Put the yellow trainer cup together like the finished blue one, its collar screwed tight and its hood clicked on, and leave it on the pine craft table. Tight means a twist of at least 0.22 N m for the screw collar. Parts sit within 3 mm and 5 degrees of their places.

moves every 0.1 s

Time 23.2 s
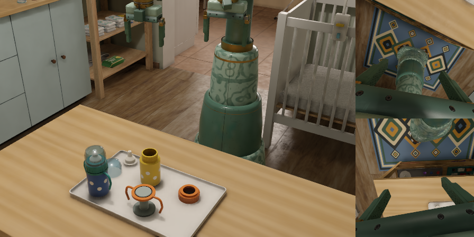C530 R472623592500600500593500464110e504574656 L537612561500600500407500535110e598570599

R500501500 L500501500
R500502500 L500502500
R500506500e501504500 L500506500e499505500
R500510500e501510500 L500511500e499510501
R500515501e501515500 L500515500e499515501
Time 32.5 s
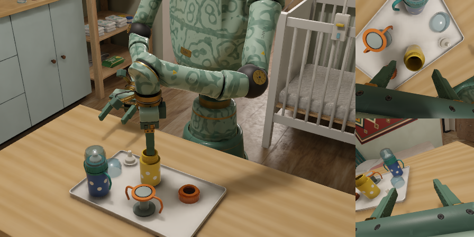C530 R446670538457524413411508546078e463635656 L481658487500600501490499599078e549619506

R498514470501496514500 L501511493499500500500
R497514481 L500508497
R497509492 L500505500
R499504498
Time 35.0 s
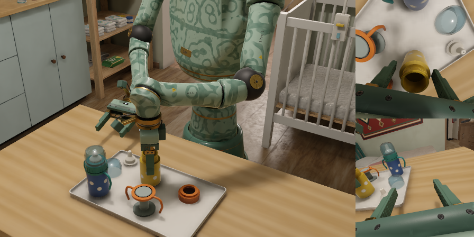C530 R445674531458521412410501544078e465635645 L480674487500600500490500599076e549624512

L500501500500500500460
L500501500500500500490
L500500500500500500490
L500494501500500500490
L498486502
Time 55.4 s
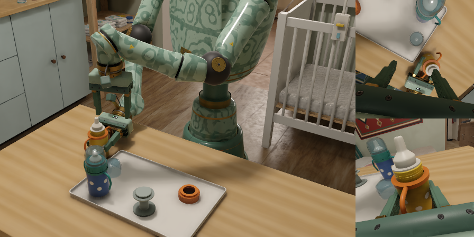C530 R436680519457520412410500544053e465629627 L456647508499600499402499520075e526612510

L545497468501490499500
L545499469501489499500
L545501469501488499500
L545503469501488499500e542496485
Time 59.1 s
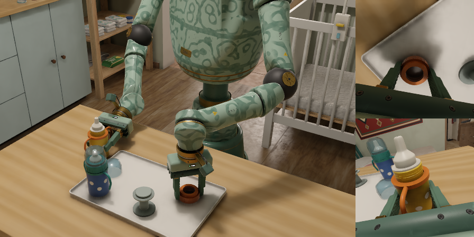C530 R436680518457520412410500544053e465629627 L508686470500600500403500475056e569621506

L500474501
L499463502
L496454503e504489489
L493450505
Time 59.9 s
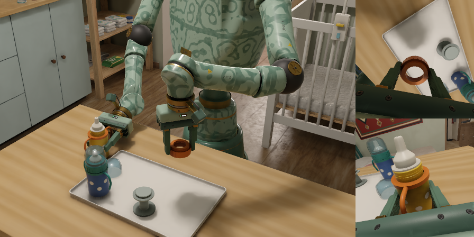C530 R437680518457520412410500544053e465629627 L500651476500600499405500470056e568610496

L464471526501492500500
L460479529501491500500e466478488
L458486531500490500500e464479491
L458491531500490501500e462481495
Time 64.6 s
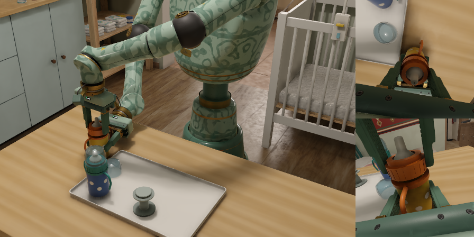C530 R437680518457520412410500544053e465629626 L439666520500600500421500561055e506585511

L500502500500556499500
L500502500500556500500
L500502500499556500500
L501502500499556500500
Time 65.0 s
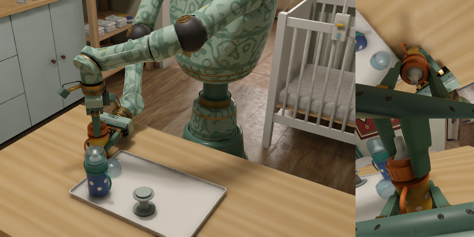C530 R436680518457520412410500544053e465629626 L439666520500600500492500600055e507588511

L501502500499556500500e499501500
L500502500499556499500
L500502500499556499500
L500502500499556500500
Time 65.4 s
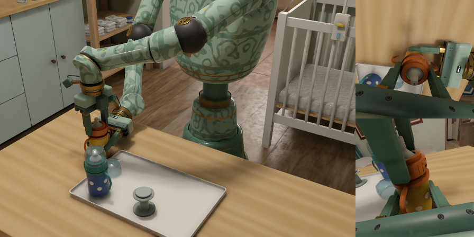C530 R436680518457520412410500544053e465629626 L439666520500600500559500580055e507589512

L500502500500556500500
L501502500500556500500
L500502500499556500500e501501500
L500502500499556500500
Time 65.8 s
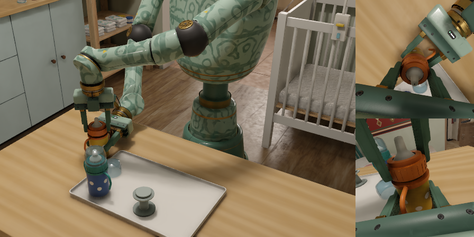C530 R436680518457520412410500544053e465629626 L439666521500600500600500501055e508591512

L500502500500556500500
L501502500500556500500
L501502500500556500500
L500502500500556500500e500500500
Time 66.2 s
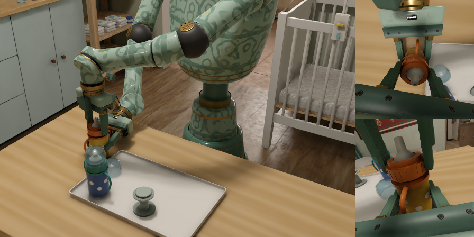C530 R436680518457520412410500544053e465629626 L439666520500600500568500427055e509593512

L500502500500556500500
L500502500500556500500
L500502500500556500500
L500502500500552500500
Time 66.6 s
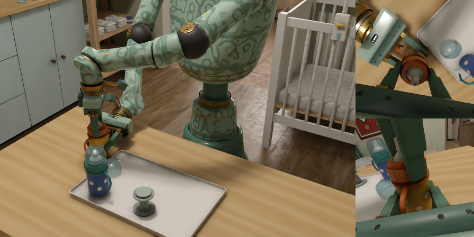C530 R436680518457520412410500544053e465629626 L439666520500600500493500400055e509594512

L500501500500533500500
L500501500499513500500
hold
hold
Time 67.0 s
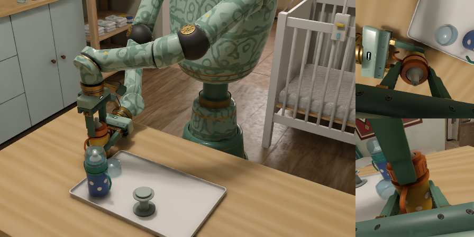C530 R436680519457520412410500544053e465629626 L439666520500600500464500407055e509594513

L500501500500500500518
hold
hold
hold
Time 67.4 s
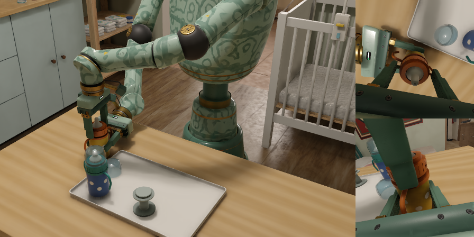C530 R436680518457520412410500544053e465629626 L439667520500600500464500407073e509594513

L501501501500496500500
L501501501500475500500
L501501500500453500500e499494497
L500500500499442500500
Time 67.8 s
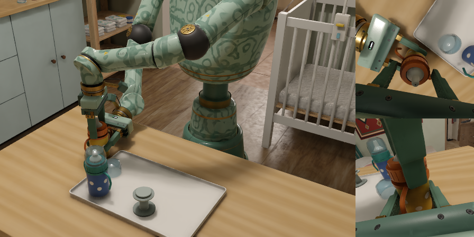C530 R436680519457520412410500544053e465629626 L440667520500600500498500400073e509594512

L499500500499440500500
L500501501500440501500
L500501500500440501500
L501500500500440500500
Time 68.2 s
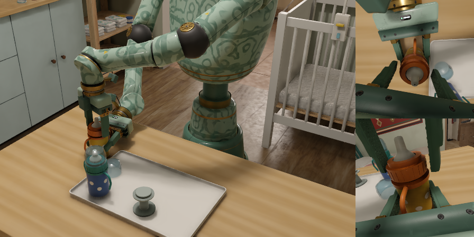C530 R436680519457520412410500544053e465629627 L439667520500600500576500435073e509593512

L500500500500440500500e498493499
L500501501500440500500
L500501500500440500500
L501501500500440500500
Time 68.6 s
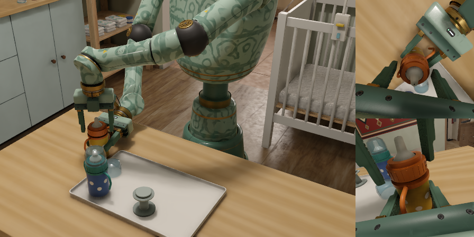C530 R436680519457520412410500544053e465629626 L439667520500600500598500517073e508591512

L500500500500440500500
L500501501500440500500e498493498
L500501501500440500500
L500500500500440500500
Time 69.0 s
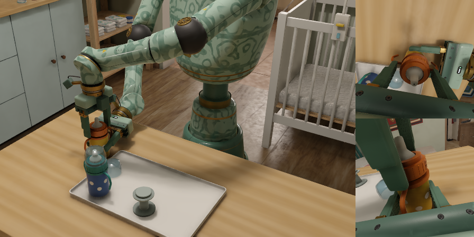C530 R437680519457520412410500544053e465629627 L439667520500600500549500587073e507589511

L501500500500440500500
L501501500500439501500
L500501500500439501500e498493499
L500501500500440500500
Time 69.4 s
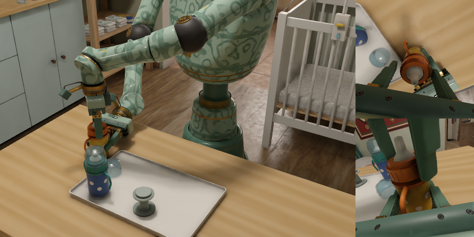C530 R436680519457520412410500544053e465629627 L440667520500600500463500593073e507588511

L500500500500440500500
L501501501500440500500
L500501500500440501500
L500501500500440501500e497491499
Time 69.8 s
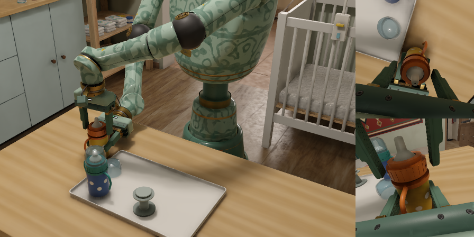C530 R436680518457520412410500544053e465629626 L439667520500600500405500530073e506586511

L501500500500440500500
L501500501500440500500
L500501500500444501500
L500501500500465501500
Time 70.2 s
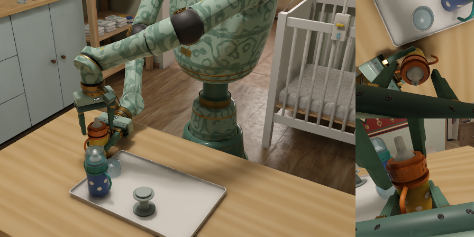C530 R436680519457520412410500544053e465629626 L439666520500600500415500447073e505583511

L500501500500487500500
hold
hold
L501500501500500500460
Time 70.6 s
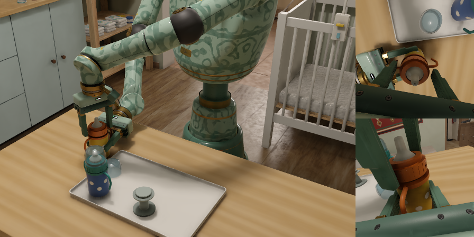C530 R436680519457520412410500544053e465629626 L439666520500600500422500437073e505583512

L501500500500500500460
L500501500500500500460
L500501500500500500490
L500501500500504500490
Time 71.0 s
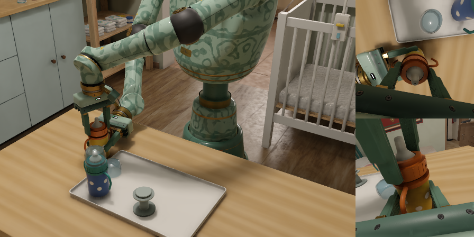C530 R436680518457520412410500544053e465629626 L439666520500600500422500437055e505583511

L501501500500523500490
L501501500500544500500
L501501500500554500500
L500502500500556500500e502502499
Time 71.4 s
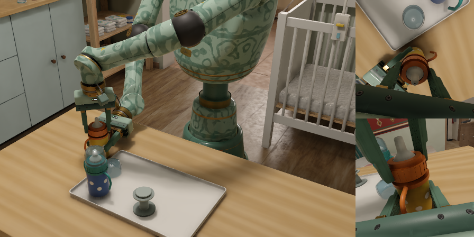C530 R437680518457520412410500544053e465629626 L439666520500600500401500485055e506585511

L500501500500556499500
L500501500500556499500
L500501501500556500500
L501501501500556500500
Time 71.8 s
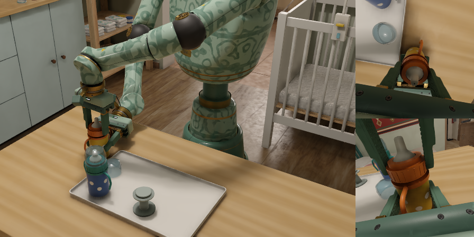C530 R436680518457521412410500544053e465629626 L439666520500600500422500563055e507587511

L500501501500556499500
L500501501499556499500e500501501
L501501501499556500500
L501501500500556500500
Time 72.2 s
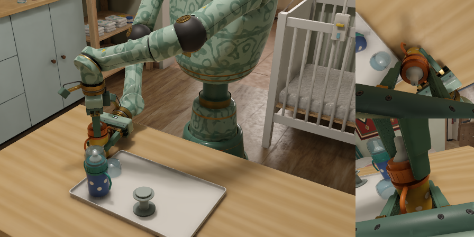C530 R436680519457520412410500544053e465629627 L439667521499600500493500600055e507588511

L501501500500556499500
L500501500499555499500
L500502501499556500500e500501501
L501502500499556500500
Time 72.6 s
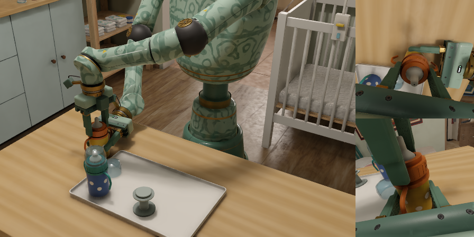C530 R436680519457520412410500544053e465629627 L439667521500600500568500573055e508590512

L501501500499556500500
L501502500499556500500
L500502500499556500500
L500502500500556500500
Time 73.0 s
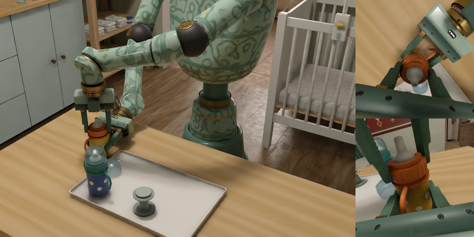C530 R437680519457520412410500544053e466629626 L439667521500600500600500499055e508592512

L500501500500556500500e500500500
L501501500499556500500
L500501500499556500500
L500502500500556500500
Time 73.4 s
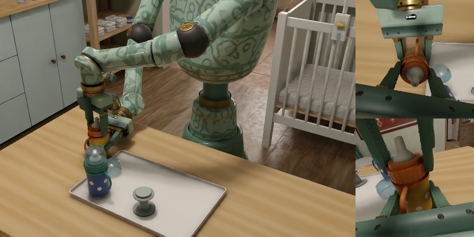C530 R437680519457520412410500544053e466629626 L440667520500600500567500426055e508593512

L500502500500556500500
L500501500500556500500
L500501500500556500500e500499498
L500501500500552500500
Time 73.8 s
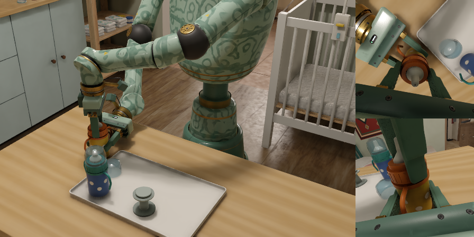C530 R436680519457520412410500544053e465629627 L439667520500600500491500400055e509594513

L500501500500533500500
hold
hold
hold
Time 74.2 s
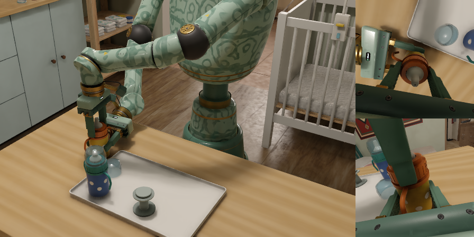C530 R436680518457520412410500544053e465629627 L439667520500600500463500407055e509594513

L500501500500500500518
hold
hold
hold
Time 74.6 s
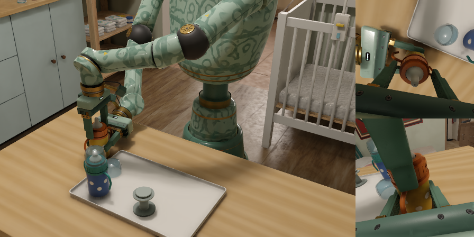C530 R436680518457520412410500544053e465629627 L439667520500600500463500407073e509594513

L501501501500487500500
L501501501500465500500
L500501500499449501500
L500500500499443501500
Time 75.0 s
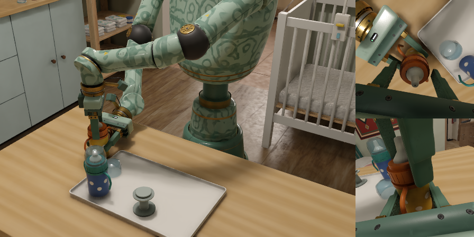C530 R436680519457520412410500544053e465629627 L439667520500600499516499401073e509594512

L500500500500442500500e498494499
L500501500501442500500
L500501500500442500500
L500501501500442500500
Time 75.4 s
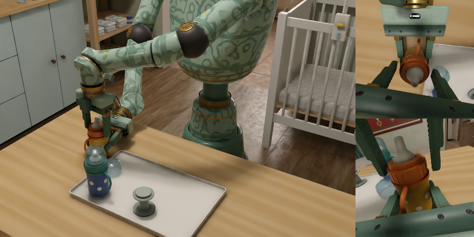C530 R436680519457520412410500544053e465629627 L439667520500600500585500448073e508593512

L500501500500442501500
L500501500500442501500e499494498
L501501500500442500500
L500500500500443500500
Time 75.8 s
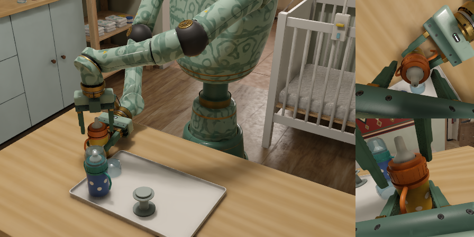C530 R436680519457520412410500544053e465629626 L439667520500600500595500530073e508591512

L501501501500443500500
L500501501500442500500
L500501500500442500500e498494499
L500501500500442500500
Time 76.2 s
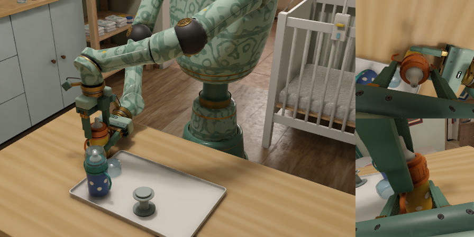C530 R437680518457520412410500544053e465629627 L439667520500600499541501591073e507590512

L500500500500442501500
L501501500500443501500
L501501500500443501500
L500501501501442500500e499493500
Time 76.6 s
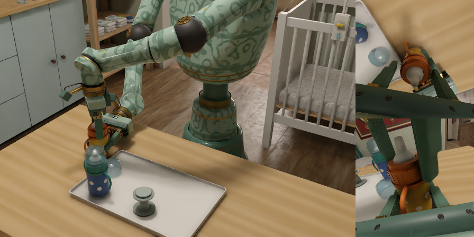C530 R436680519457520412410500544053e465629627 L439667520500600499458501591073e507589511

L500500501501442500500
L500500500500442500500
L501501500500455501500
L500501500500478501500
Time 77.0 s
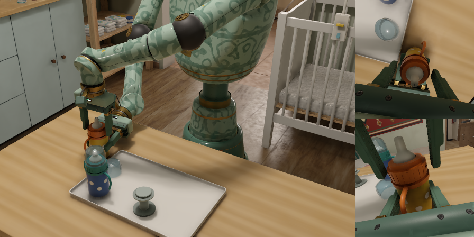C530 R436680519457520412410500544053e465629626 L439667520500600500409500541073e506587512

L500501500500494500500
hold
hold
L501500500500501500460
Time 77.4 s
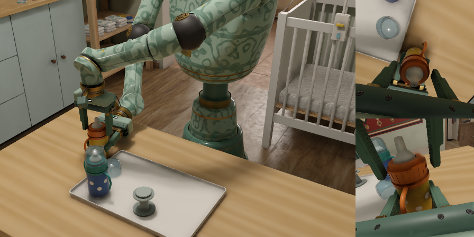C530 R436680519457520412410500544053e465629626 L439667520500600500408500539073e506587512

L501501500500500500460
L500501500500500500460
L500501500500500500490
L500501500500511500490
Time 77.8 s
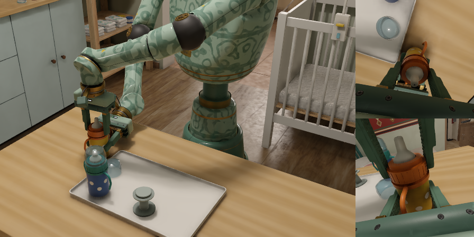C530 R436680518457520412410500544053e465629626 L439667520500600500409500541056e506587512

L500501500500531500490
L501501500500546500500e501500499
L501501500500551500500
L500501500500551500500
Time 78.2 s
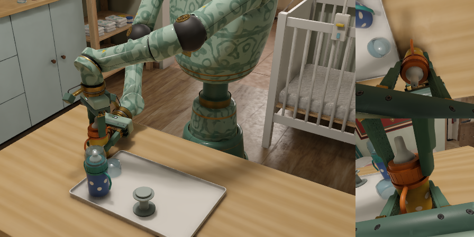C530 R437680518457520412410500544053e466629626 L439667520500600500445500583056e507588511

L500501501499551499500
L500501501499551499500
L500501500500552500500
L501501500500552500500e501500498
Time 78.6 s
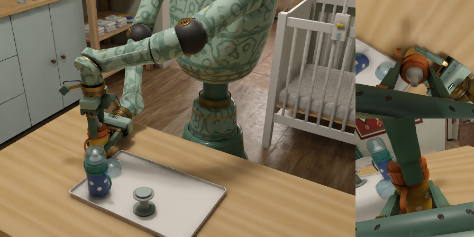C530 R436680518457520412410500544053e465629626 L439667520500600500527500596056e507590512

L501501500499551500500
L500501500499551499500
L500501500499551499500
L500501500499551500500
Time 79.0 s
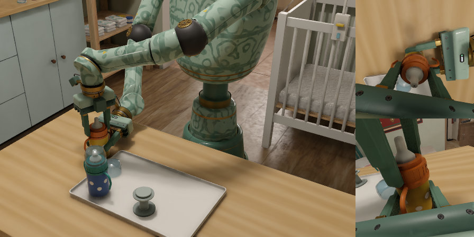C530 R436680519457520412410500544053e465629626 L439667520500600500585500552056e508591512

L501501500500551500500
L501501500500551500500
L500501500499552500500e500499500
L500501500499552500500
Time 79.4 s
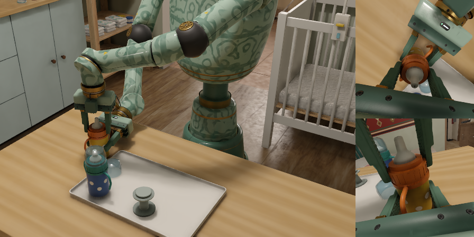C530 R436680519457520412410500544053e465629626 L439667520500600500598500479056e508592512

L500501500499551500500
L501502500499551500500
L500502500499551499500
L500501500499547499500
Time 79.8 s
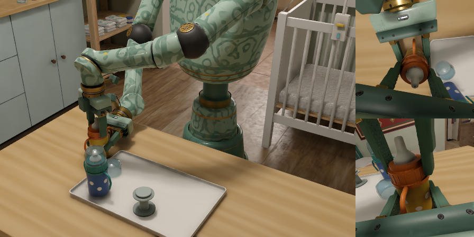C530 R436680519457520412410500544053e466629626 L439668520500600500558500418056e508593513

L500501500499540500500
L501501499500532500500
L501501499500525500500
L501501500499517500500
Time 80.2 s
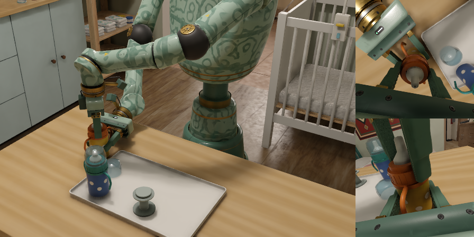C530 R436680518456520413411500545053e466629626 L439668520500600500519500402056e509594513

hold
L500501500
hold
hold
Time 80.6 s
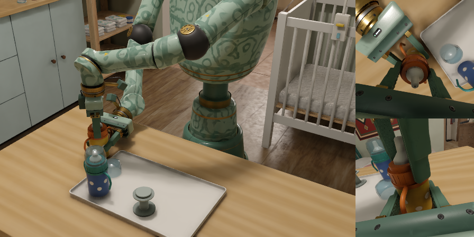C530 R436680519456520413411500545053e466629626 L439668520500600500516500401056e509594513

L500501500499502500519
Le499496498
hold
hold
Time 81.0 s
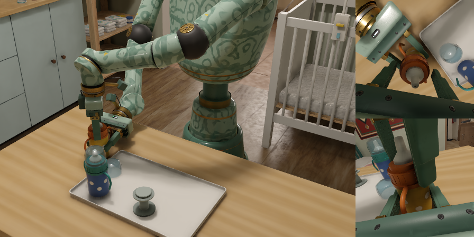C530 R436680519457520412410500544053e465629627 L439668520500600499514499401075e509594513

L500496500
L501488500
L502477498500495500500
L504468493500487500500
